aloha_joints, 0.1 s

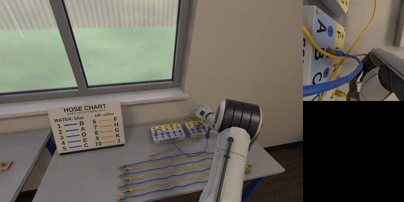R joints 34 41 95 128 30 139, 759 -419 88, 46 -69 -56, 84 54 3, 0, tips 24 55 155, 26 76 158, 9 62 105, -14 57 93, -30 56 84. Torso joints 469. Base. Camera 29 139 775, 82 -15 -56, -18 -98 0
[0.602, 0.716, 1.661, 2.228, 0.529, 2.421, 0.00, 0.024, 0.055, 0.155, 0.026, 0.076, 0.158, 0.009, 0.062, 0.105, -0.014, 0.057, 0.093, -0.030, 0.056, 0.084, 0.469, 0.000, 0.000, 0.000]

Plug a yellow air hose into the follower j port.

[0.602, 0.716, 1.661, 2.229, 0.529, 2.419, 0.00, 0.028, 0.078, 0.142, 0.031, 0.054, 0.143, 0.009, 0.062, 0.100, -0.014, 0.057, 0.090, -0.029, 0.056, 0.081, 0.469, 0.000, 0.000, 0.000]
